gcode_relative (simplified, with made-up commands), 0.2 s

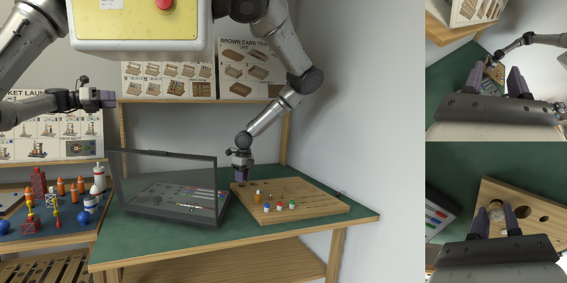R 333 -268 61, 0 1 -100, 76 -65 -1, 30. L 255 250 391, 47 -88 0, -76 -41 50, 47. Base. Camera -562 -199 422, 97 7 -22, 7 -100 2

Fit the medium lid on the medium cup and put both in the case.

T1 G91 G1 X-4.1 Y15.3 Z44.0 A0.0 B-0.1 C2.5 S22.0
